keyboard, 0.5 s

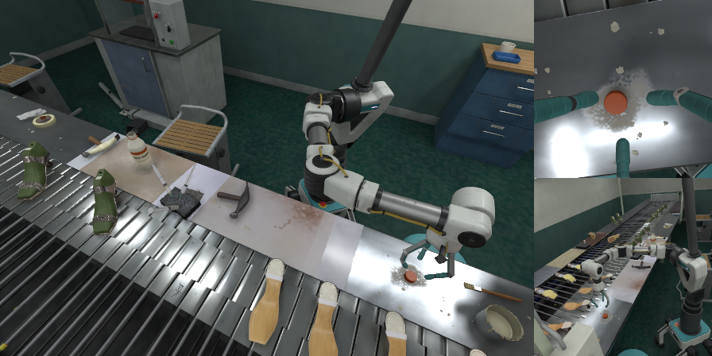R 489 765 342, 0 100 -4, -43 4 90, 58, tips 0 -36 200, 30 17 200, -31 17 200. Base. Camera 1631, 2 73 68, 100 -2 0

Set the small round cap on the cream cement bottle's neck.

> d14 f30 w4 i2 q2 x1
